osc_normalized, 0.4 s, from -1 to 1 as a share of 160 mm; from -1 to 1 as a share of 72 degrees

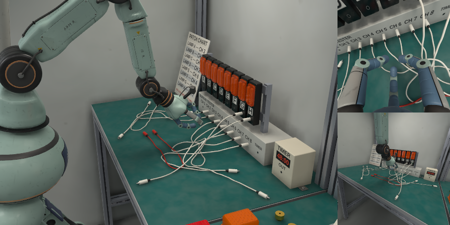R 561 23 90, 74 -2 -67, -51 -67 -54, 24, tips 0 -20 146, 18 10 146, -17 10 146. Base. Camera 23 -1136 681, 32 86 -40, 94 -35 -2

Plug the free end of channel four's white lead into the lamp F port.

[-0.421, -0.244, 0.156, -0.360, 0.158, 0.395, 0.76, 0.000, -0.017, 0.010, 0.020, 0.011, 0.012, -0.020, 0.011, 0.012, 0.000, 0.000, 0.000]
